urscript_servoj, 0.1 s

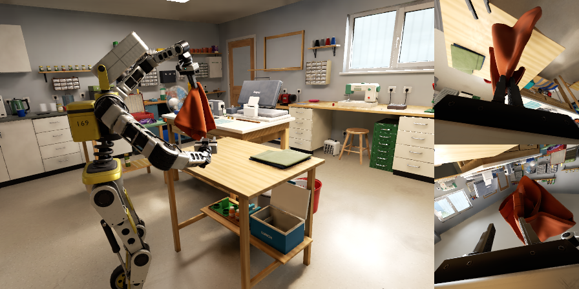R joints 45 47 -76 92 29 34 29, 501 -64 212, 45 87 20, -89 46 0, 51. L joints 132 16 -103 75 109 -100 -94, 488 86 484, 29 17 -94, -51 86 0, 7. Torso joints 469. Base. Camera 86 -1297 549, 34 90 -27, 93 -36 -5
servoj([0.7878, 0.8227, -1.3278, 1.5992, 0.5018, 0.5944, 0.5056]) # right
rq_move(136) # right
servoj([2.3116, 0.2706, -1.7892, 1.3132, 1.9093, -1.7381, -1.6467]) # left
rq_move(239) # left
set_torso([0.469])
set_base([0.000, 0.000, 0.0000])

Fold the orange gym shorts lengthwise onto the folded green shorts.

servoj([0.8122, 0.8371, -1.3336, 1.6090, 0.5007, 0.5676, 0.5269]) # right
servoj([2.3047, 0.2986, -1.7642, 1.3494, 1.8982, -1.7209, -1.7197]) # left
rq_move(242) # left
